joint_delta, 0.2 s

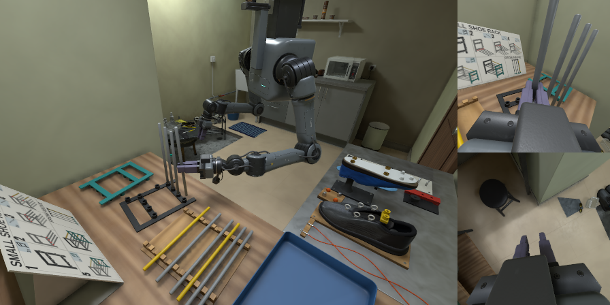R joints -22 8 -9 128 -3 -88 3, 352 -207 45, 29 0 -96, 21 -98 6, 24. L joints -16 14 14 112 -24 -3 20, 535 310 186, 97 -25 -4, -25 -97 2, 10. Torso joints 482. Base. Camera 585 985 644, -29 -81 -51, -95 32 3

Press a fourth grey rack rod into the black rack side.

L504502491468497553477490 B500500500
